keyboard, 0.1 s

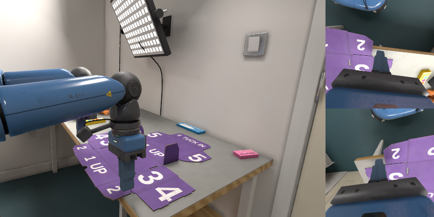R -67 269 397, 7 99 -8, -61 11 79, 0. L -309 270 711, -6 99 9, -60 -11 79, 0. Base. Camera 311, 1 20 98, 100 -7 0

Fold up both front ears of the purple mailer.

R> f7 s1 L> f8 s1
